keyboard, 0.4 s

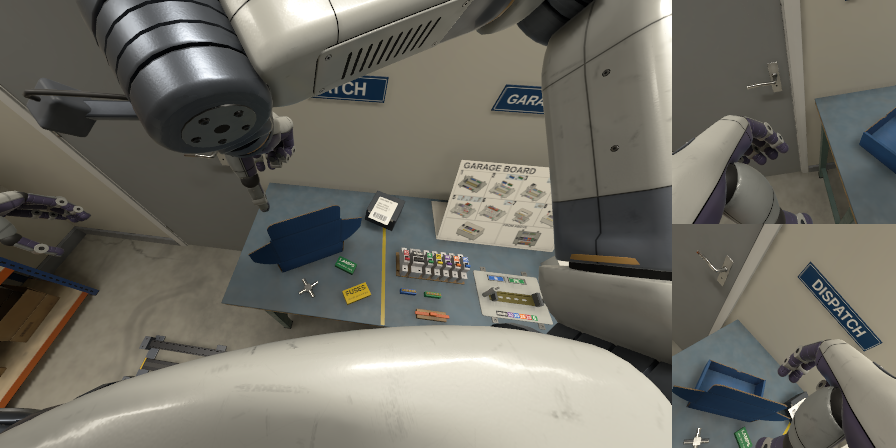R -110 253 243, 0 100 0, -13 0 99, 68, tips 15 5 124, 24 87 125, 6 89 125, -10 40 67, -21 39 60. L -529 378 229, 46 89 1, 8 -3 -100, 69, tips 15 -5 125, 21 -88 126, 4 -89 125, -12 -89 122, -28 -93 108. Base. Head -8 57. Camera 761, 0 84 55, 100 0 0

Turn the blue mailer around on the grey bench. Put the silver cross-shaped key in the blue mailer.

R> d8 f63 w1 x17 thumb 0 7 0 index -1 -3 0 middle 0 -2 0 ring 0 0 -1 little 0 0 -2 L> d79 f12 w41 x32 thumb 0 -12 0 index 0 11 0 middle 0 11 0 ring 0 11 0 little 0 14 0
